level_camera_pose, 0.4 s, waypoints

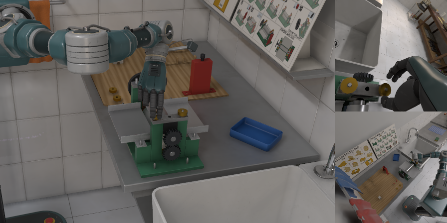R 8 696 1181, 0 100 0, -7 0 -100, 38, tips 15 20 124, 24 73 125, 6 73 125, -10 40 66, -21 39 60. Base. Camera 1739, 3 51 86, 100 -6 0
R502674545500600500493500400038t500500500i500500500m500500500r500500500l500500500 B500500500

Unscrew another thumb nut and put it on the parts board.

R502678545500600500494500400038r500500499 B499500500
